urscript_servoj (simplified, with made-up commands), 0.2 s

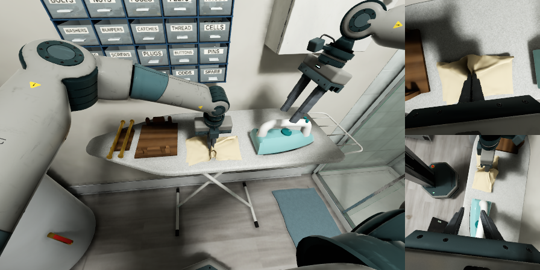R joints -15 107 24 116 -60 80 -48, 454 -431 1096, 5 26 -96, 98 -19 0, 50. L joints 103 -11 -114 86 -87 63 84, 560 -200 904, 20 -5 -98, -23 -97 0, 2. Torso joints 694. Base. Camera 133 -29 1422, 68 -21 -71, -30 -95 0
right: servoj([-0.2568, 1.8629, 0.4271, 2.0255, -1.0541, 1.4000, -0.8415])
right: rq_move(155)
left: servoj([1.7983, -0.1934, -1.9813, 1.4995, -1.5257, 1.1049, 1.4585])
left: rq_move(250)
set_torso([0.694])
set_base([0.000, 0.000, 0.0000])

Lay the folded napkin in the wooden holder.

right: servoj([-0.2552, 1.8614, 0.4265, 2.0265, -1.0549, 1.4008, -0.8408])
left: servoj([1.8394, -0.1632, -1.9469, 1.5138, -1.4875, 1.1365, 1.4277])
left: rq_move(255)
set_base([0.000, 0.000, -0.0005])
